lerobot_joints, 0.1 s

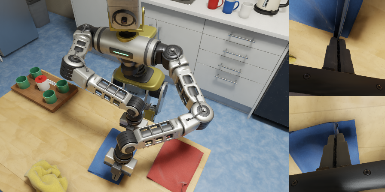R joints 99 -20 -108 74 -75 76 -90, 338 160 847, 0 -7 -100, 0 100 -7, 2. L joints 74 43 -78 91 -105 75 48, 535 179 847, 24 -17 -96, 0 98 -17, 2. Torso joints 347. Base. Camera 832 422 1691, -64 -27 -72, -40 92 1
{"right_j1.pos": 99.2, "right_j2.pos": -20.3, "right_j3.pos": -108.3, "right_j4.pos": 73.8, "right_j5.pos": -75.1, "right_j6.pos": 76.2, "right_j7.pos": -89.7, "right_grip.pos": 2, "left_j1.pos": 74.2, "left_j2.pos": 43.0, "left_j3.pos": -77.7, "left_j4.pos": 91.2, "left_j5.pos": -104.9, "left_j6.pos": 74.9, "left_j7.pos": 48.3, "left_grip.pos": 2, "t1.pos": 347.2, "forward.pos": 0.0, "left.pos": 0.0, "turn_left.pos": 0.0}

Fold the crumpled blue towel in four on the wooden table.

{"right_j1.pos": 99.1, "right_j2.pos": -20.4, "right_j3.pos": -108.4, "right_j4.pos": 73.6, "right_j5.pos": -75.2, "right_j6.pos": 76.2, "right_j7.pos": -89.7, "right_grip.pos": 1, "left_j1.pos": 74.1, "left_j2.pos": 42.9, "left_j3.pos": -77.7, "left_j4.pos": 91.1, "left_j5.pos": -105.0, "left_j6.pos": 74.7, "left_j7.pos": 48.4, "left_grip.pos": 1, "t1.pos": 347.2, "forward.pos": -0.2, "left.pos": 0.0, "turn_left.pos": 0.0}
